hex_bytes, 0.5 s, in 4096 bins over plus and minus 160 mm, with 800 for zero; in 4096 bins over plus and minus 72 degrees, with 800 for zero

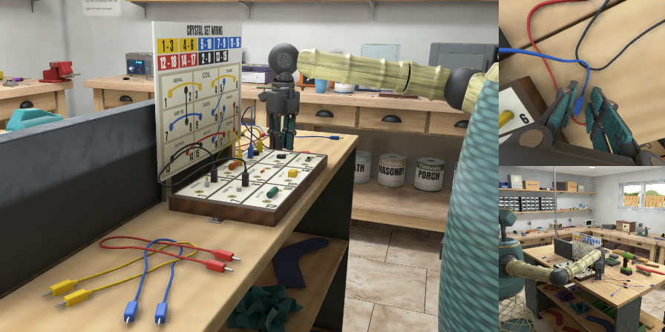R 95 308 1318, 0 100 0, 87 0 50, 24. Base. Camera 1219, 0 27 96, 100 -2 0

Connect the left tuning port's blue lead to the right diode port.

800802897800800800C91800800800
